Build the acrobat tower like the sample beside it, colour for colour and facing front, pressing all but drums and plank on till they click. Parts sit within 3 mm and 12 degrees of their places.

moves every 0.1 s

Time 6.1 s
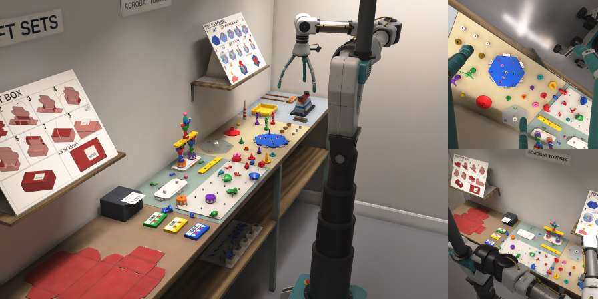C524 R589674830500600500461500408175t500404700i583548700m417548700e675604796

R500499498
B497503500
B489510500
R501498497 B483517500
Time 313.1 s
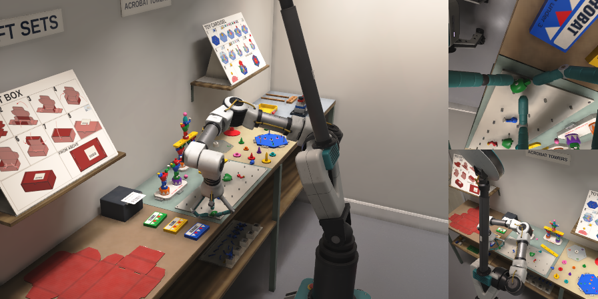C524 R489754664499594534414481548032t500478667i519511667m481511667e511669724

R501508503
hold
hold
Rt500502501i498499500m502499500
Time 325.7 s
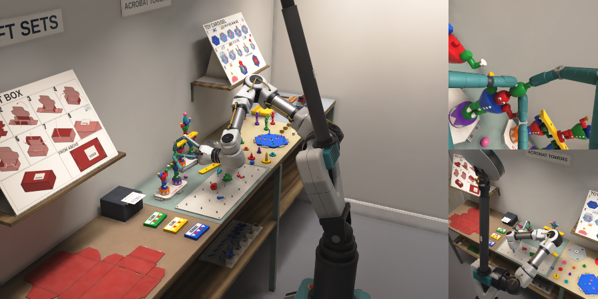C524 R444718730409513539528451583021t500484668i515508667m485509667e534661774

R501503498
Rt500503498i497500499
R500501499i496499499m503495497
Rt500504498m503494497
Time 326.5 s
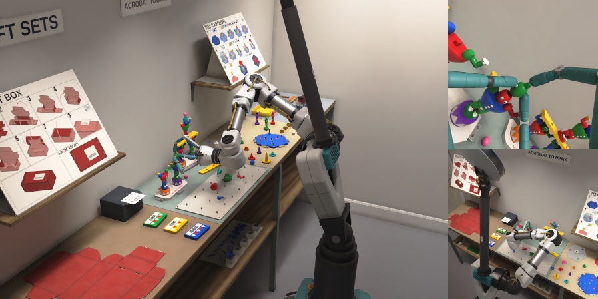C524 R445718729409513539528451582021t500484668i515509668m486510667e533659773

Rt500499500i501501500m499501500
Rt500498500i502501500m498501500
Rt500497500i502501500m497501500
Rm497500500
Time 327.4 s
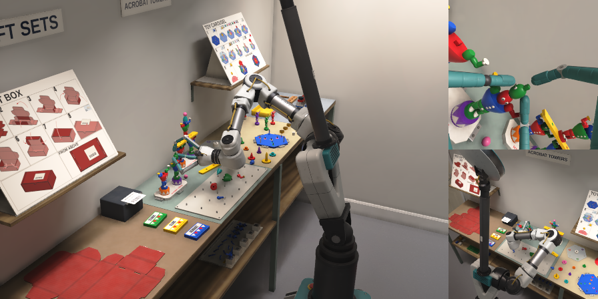C524 R445718729409513539528451583028t500480668i518510668m483512666e533660773

R505499497m498499501e500497498
R509498495e500491495
R514496493m500500501e500489491
R516496492m501500500e500486491
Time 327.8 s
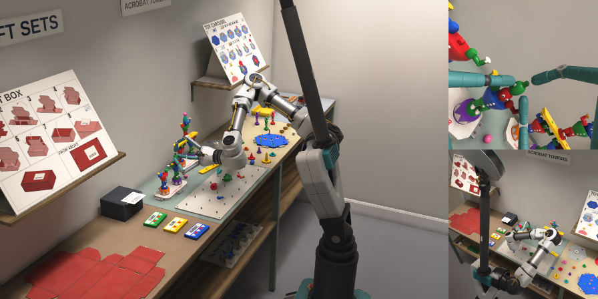C524 R446718729409513539528451583029t500480668i518510668m481511667e533658771

R517495492499500498500m502499500e503489494
R516495492497500496500m501499500e506490501
R514493493494501492500t500499500
R511491495491501488500t500501500i499500500m501499501
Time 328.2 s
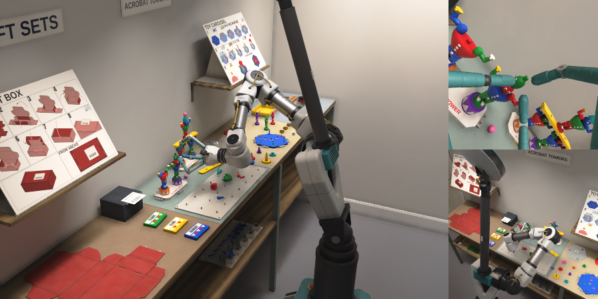C524 R451718727409517538526452584028t500480668i518510668m482510667e534654770

R507490496488502484500t500503499i496498498m502498499
R504491498486502482500t500501500i499500500m501499500
R501490499485502480500
R500490499484502480500
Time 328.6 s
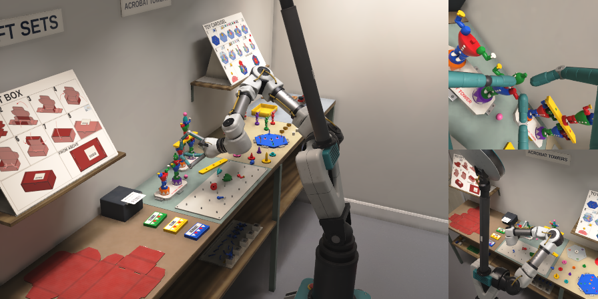C524 R453716726415538537521459589024t500481667i516509668m484509667e541651776

R498490500484503480500
R497490500484503479500
R496490500485504479500
R495490500485504479500e505505508
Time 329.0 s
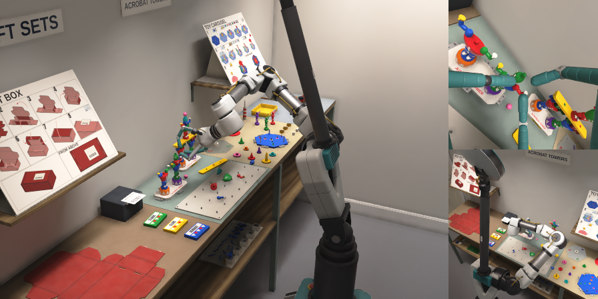C524 R453715726427561532517471594025t500481667i516510668m484509667e545651780

R495491501485505479500e500506504
R494491501485505479500e497508502
R494492502486505479500e493509499
R493493501486505479500
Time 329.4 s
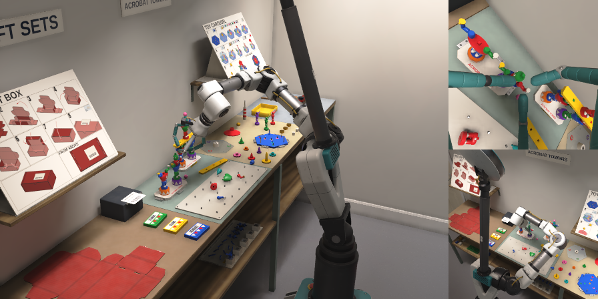C524 R453715727444579524517482597025t500481667i516510668m484509667e545653781

R493493502487505479500
R493494502487506479500
R493496502488506479500
R492497502488506478500
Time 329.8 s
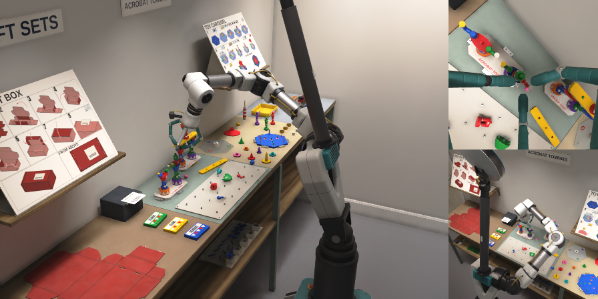C524 R452714727465592515520491598025t500481667i516510668m484509667e540656778

R493498502488507478500
R493500502489507478500
R494503502490506480500
R495505501492505482500
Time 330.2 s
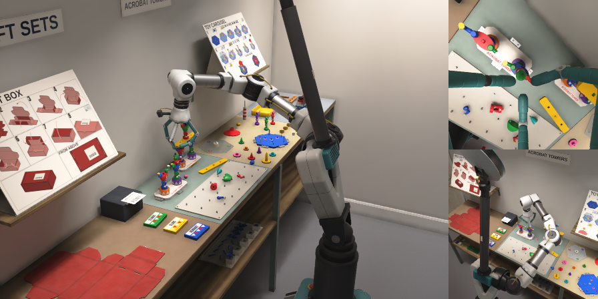C524 R451715727488599505525498597025t500481667i516510668m484509667e533659772

R496508500494504486500
R497510500496503490500
R499508499497502494500
hold
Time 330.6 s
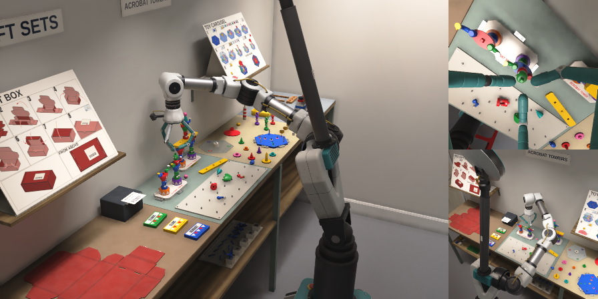C524 R451717727501600499529500596025t500481667i516510668m484509667e528663768

hold
hold
hold
R501507498502503500500
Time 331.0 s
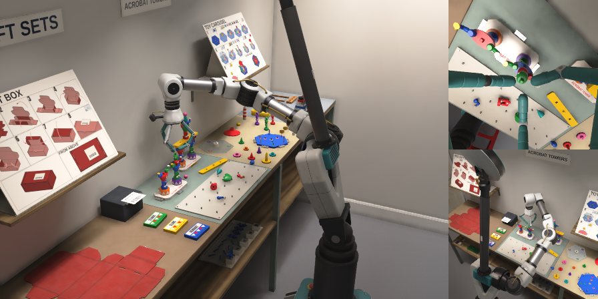C524 R451718727502600498529501596025t500481667i516510668m484509667e528664768

R501514497503505500500
R501521496504506501500
R501522497
R502517498
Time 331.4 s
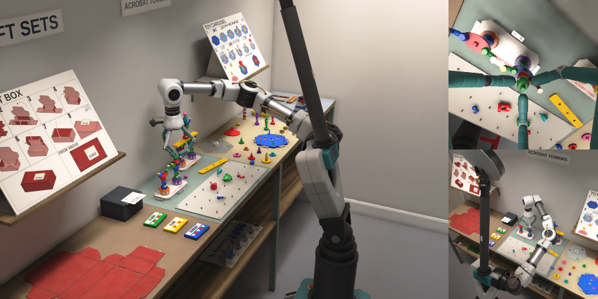C524 R451724727502600501534498594025t500481667i516510668m484509667e527665768

hold
hold
Rt500503500i497498500m502499500
Rt500505500i495497500m504498500
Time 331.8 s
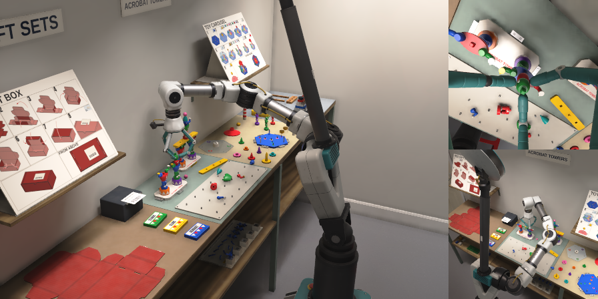C524 R451726727502600502534498594021t500483667i515509668m485509667e527666769

Rt500505500m504498500
Rt500505500i495497500m504498500
Rt500501499i498499498m502499499
Rt500503497i495497496m505497497
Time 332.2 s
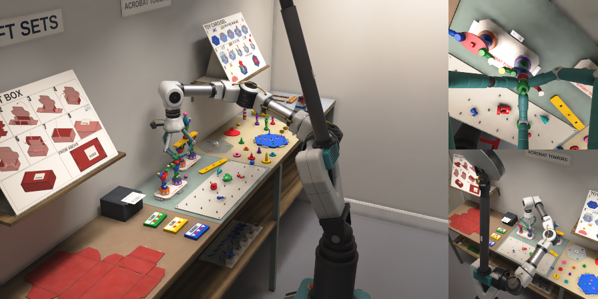C524 R451726727502600502535498594016t500486668i512507668m487508668e527666769

hold
Ri496498498
hold
hold
R500493498
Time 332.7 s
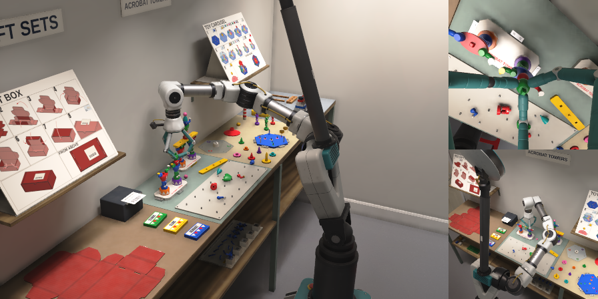C524 R451726727502600502534498594016t500486667i512507667m487508667e527666769

R500487498
R500482497500498500500
R499481495500494500500
R498483493500489500500
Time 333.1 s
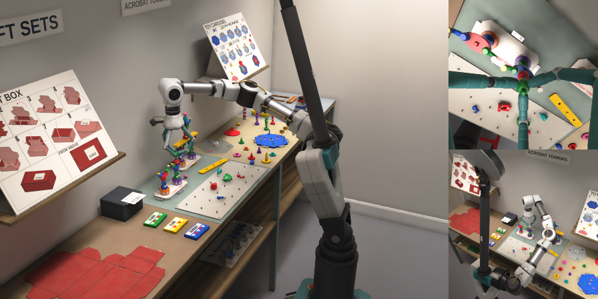C524 R451722727502600502533498594016t500486667i512507667m487508667e527664767

R497486490500484500500
R496489487500480500500
R495492486500476500500
R494494485501475500500
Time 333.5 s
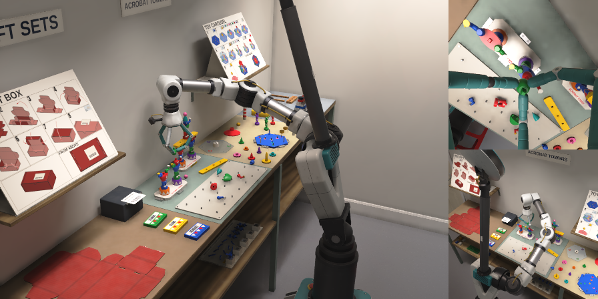C524 R449718724501600502515498599016t500486667i512507667m487508667e526663764

R494496485501474501500
R495497484501474501500
R495498485500473501500
R494499484500473500500
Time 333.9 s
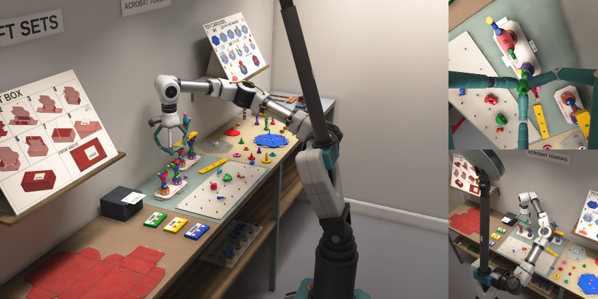C524 R447718720500600503487497599016t500486667i512507667m487508667e524663761

R494500484500473500500
R494500484500474500500
R495501485500474500500
R495501485500474500500
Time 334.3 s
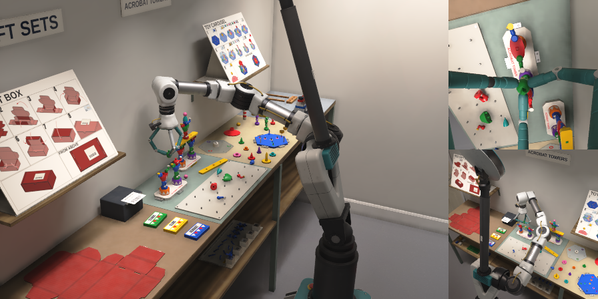C524 R445718715500600502460498592016t500486667i512507667m487508667e521664757

R494502485501473500500
R494503484501473501500
R494503485501473501500
R494505485500474501500
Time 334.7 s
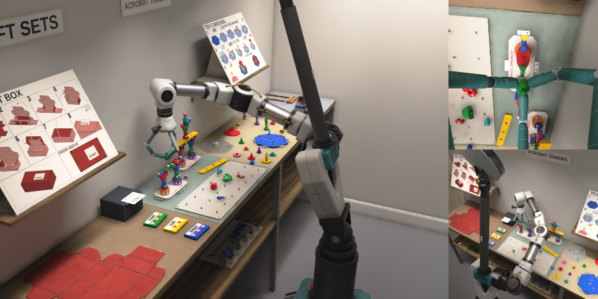C524 R443719711499600503436497577016t500486667i512507667m487508667e520665754

R494506485500474500500e494503488
R495508486501476500500e494505489
R496509488501478500500e494505490
R497512490501483500500
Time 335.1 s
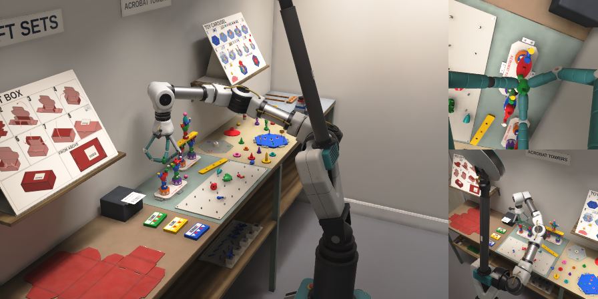C524 R441721707498600503418497558016t500486667i512507667m487508667e518666751

R498513492500487500500
R498511495t500502499m505497496
hold
hold
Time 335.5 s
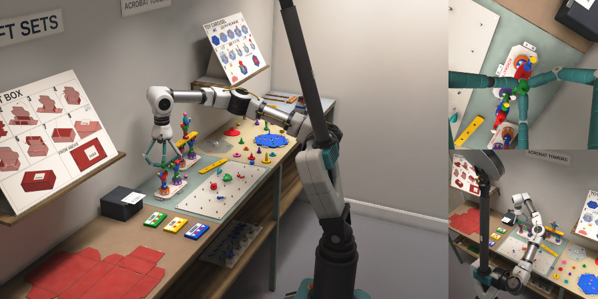C524 R440725705498600503413497548016t500486667i512507667m487507666e517667750

hold
hold
R501503499499500500500
R501507499497501500500
R502511499496501500500t500501500i497500499m503498498
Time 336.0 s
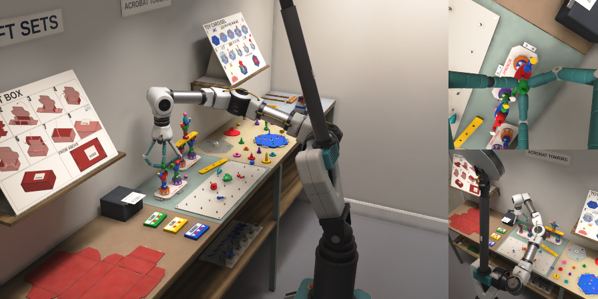C524 R440726705498600502412497548016t500486667i512507667m487507666e517668751

R501513499496501500500
R501512498497501500500
R501511498i497499499
R501507499
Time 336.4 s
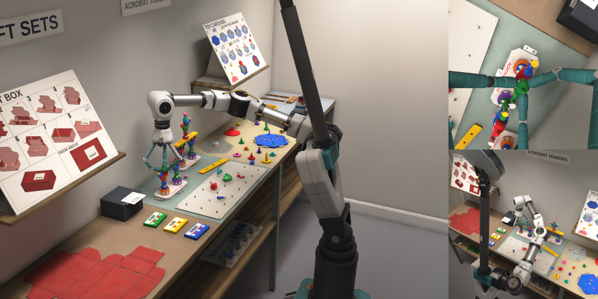C524 R440730705498600498413499549016t500485667i512507667m487507666e517671753

R501503499499500500500
R501501499
Rt500503499m503498499
Ri496498499m504498499
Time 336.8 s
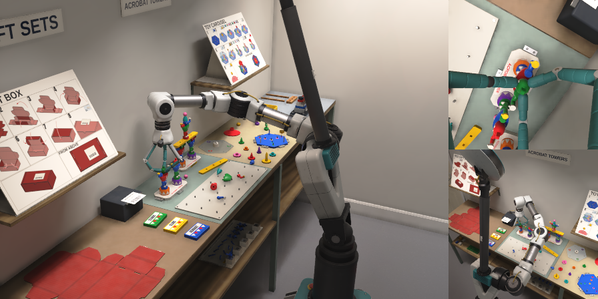C524 R440731705498600497413499549016t500485667i512507667m487507666e517672754

Ri496498498
Rt500505498i494497497m506496497
Rt500510494i488493493m512493493
R501501499t500515491i482490489m518490489
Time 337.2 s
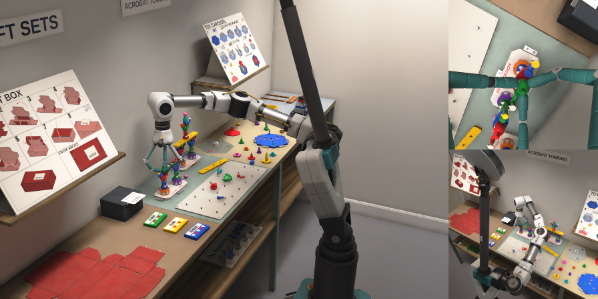C524 R440731705498600497413500549015t500487666i512507667m487507666e517672754

R501503499
R501506499t500512493m518488488
R501508499t500511494i481489488
R501510498t500510495
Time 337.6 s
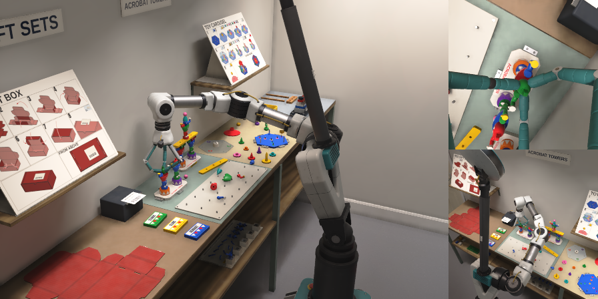C524 R440732705498600497413499549014t500489664i512507667m488508666e517672754

hold
hold
R500508499
Ri481490489m518489489
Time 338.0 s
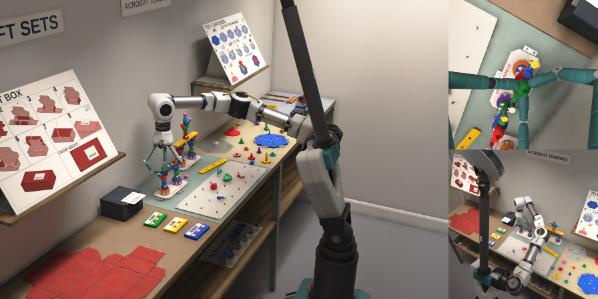C524 R440732705497600497413499549014t500488664i512507666m487508665e517673754

R501507499
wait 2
R501510499
R501513499
R501516499
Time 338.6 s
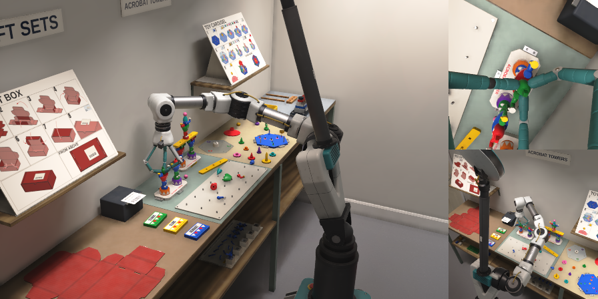C524 R440732705497600497413499549014t500488664i512507666m487508665e517673754

R501518499t500512494i482489490m518489491
R501518499
hold
R500516499
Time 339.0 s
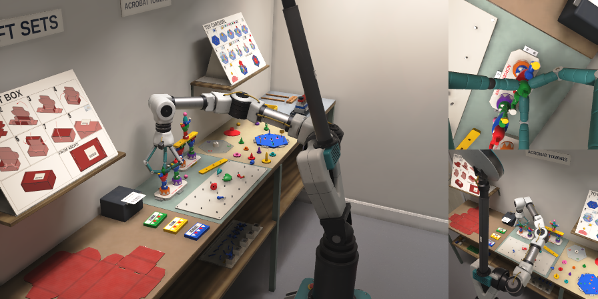C524 R441733705497600497413499549015t500489663i512507665m488509663e517673754

hold
hold
R500511499
R500506499
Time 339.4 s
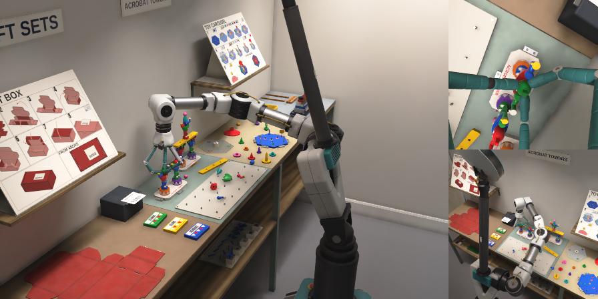C524 R440733705497600497413499549015t500488663i513507665m488509662e517673754

R500502499
R500499499
R501499499
hold
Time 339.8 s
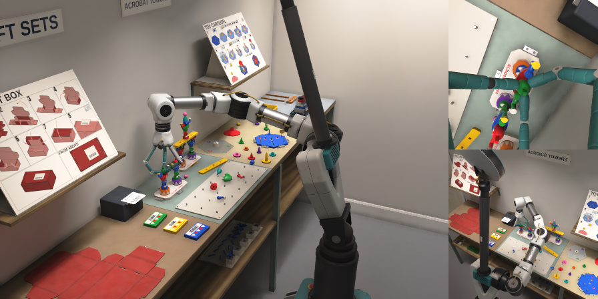C524 R440733705497600497413499549014t500488664i513507667m488509664e517673754

R501501498500500500500
R501501498
hold
hold
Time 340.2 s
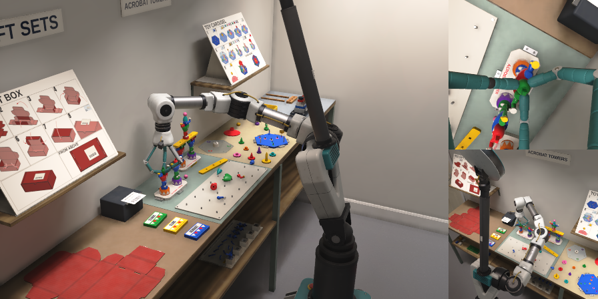C524 R440732705497600497413499549014t500488664i513507667m488509665e517673754

Rt500507497i490495495m509494496
Rt500500499i499500500m501500500
Rt500499500i501500500m499500500
Rt500499500i501501500m499501500
Rt500498500i502501500m498501500
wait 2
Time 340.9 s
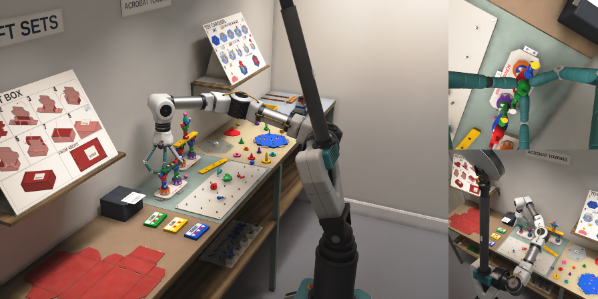C524 R440733705497600497413499549020t500484665i515508667m486510665e517673754

Rm499500501
Ri501500501m499500501
hold
Ri502500500m499500500
hold
Ri501500500m498500500
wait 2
R501495499
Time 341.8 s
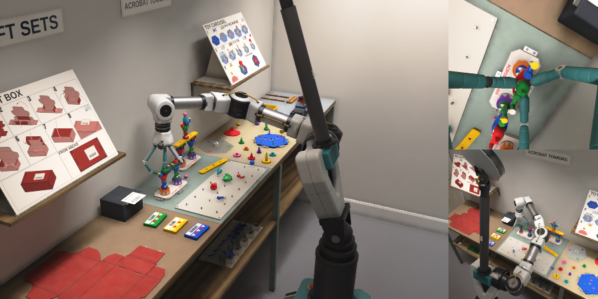C524 R440733705497600497413499549022t500484665i516508667m485511665e517673754

R501490499
R501484499t500500499
R501481499t500497500i503502500m498501500
R503477501500501500500t500489502i508505500m493504501
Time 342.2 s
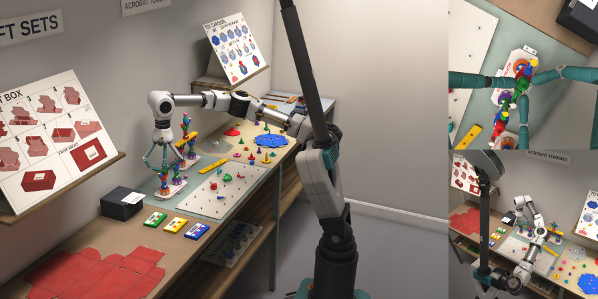C524 R440729705497600497413499549027t500482664i518510668m483511665e517671754

R506475506500504500500t500488503i509506500m491504502
R513476515500509500500
R520480525500515499500t500497501
R527487535500520499500
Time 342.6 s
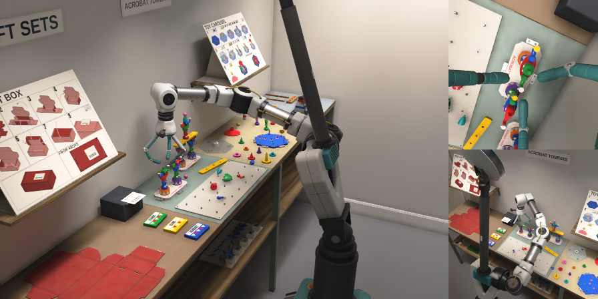C524 R444722710497600497418499558045t500471667i526515668m475514667e520668757

R531493541501524498500t500499500
R534500545501525498500
R535505545501526498500e530501545
R535508546500527499500
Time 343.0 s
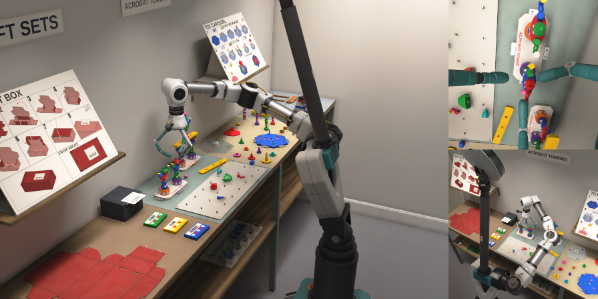C524 R454722724498600498436500577046t500470667i526515668m475514667e528667770

R536510546500527499500
R536512546500527499500
R536514546500527498500
R536516545501527498500
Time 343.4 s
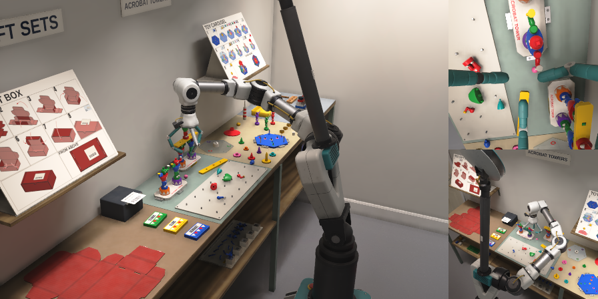C524 R465726738498600499460501592046t500470667i526515668m475514667e539668784

R535518545501527498500
R535520545501526499500
R535524546501526499500e541513533
R536529546500526499500
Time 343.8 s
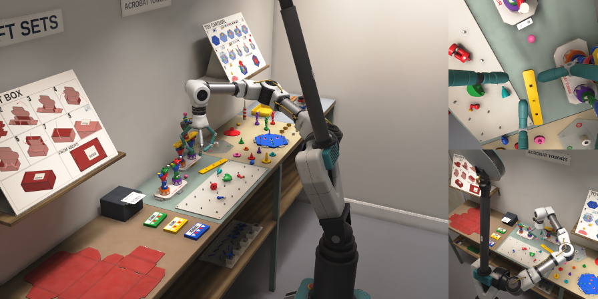C524 R475733752499600500487500599046t500470667i526515668m475514667e551672795

R535534545500526499500
R531539539500523499500
R525542531501519499500
R517539521501513499500
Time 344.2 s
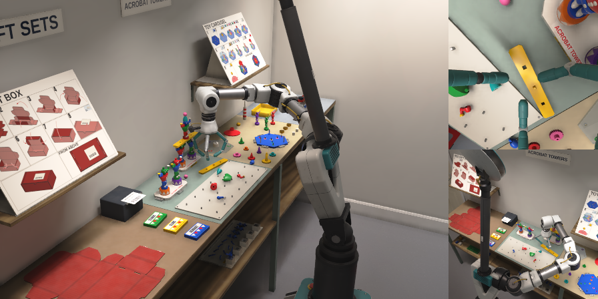C524 R485745764500600500511500599046t500470667i526515668m475514667e564677803

R510532511
R506521505
R503511501500502500500
hold
